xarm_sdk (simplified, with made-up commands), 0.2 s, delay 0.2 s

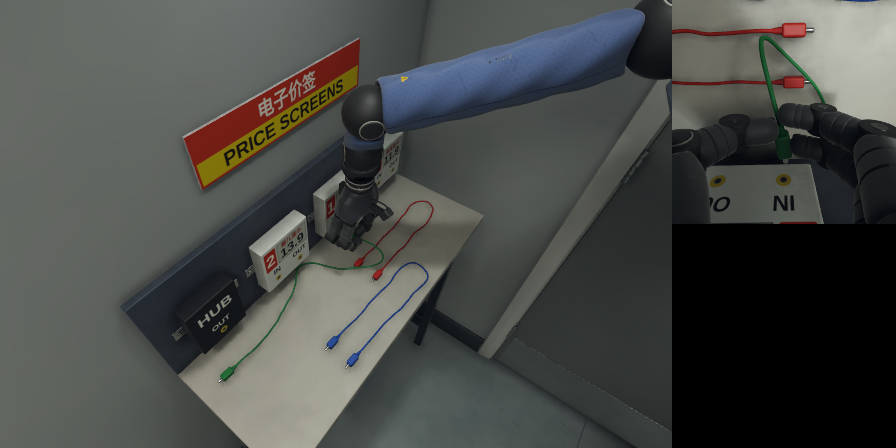R 797 -378 890, 3 0 -100, 0 100 0, 3, tips 0 -16 159, 15 4 160, -15 16 161. Camera 428 76 1597, 46 -48 -75, -73 -69 0
arm.set_servo_cartesian([796.9, -378.1, 890.3, 179.8, 1.8, 179.9])
arm.set_gripper_position(19)
arm.move_thumb(0.0, -16.1, 158.8)
arm.move_index(15.2, 3.8, 160.2)
arm.move_middle(-15.2, 15.9, 161.0)

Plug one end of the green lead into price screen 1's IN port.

arm.set_servo_cartesian([814.7, -375.4, 890.9, 179.7, 2.3, 174.0])
arm.set_gripper_position(0)
arm.move_thumb(0.0, -11.6, 156.2)
arm.move_index(15.2, 1.5, 158.5)
arm.move_middle(-15.2, 10.9, 159.0)
